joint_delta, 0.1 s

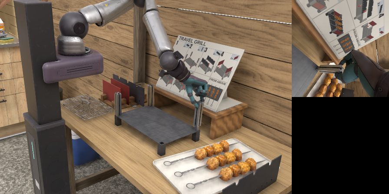R joints 2 72 -52 109 143 52 -152, 459 -346 180, 3 -44 -90, 100 1 3, 11, tips 15 26 124, 16 59 126, 7 45 63, -10 43 56, -22 42 51. Torso joints 856. Base. Camera -470 -1164 686, 57 73 -37, 79 -61 2

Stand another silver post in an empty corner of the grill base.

R488514502506535503481489t501514497i502486495m500500500r500499500l501499500
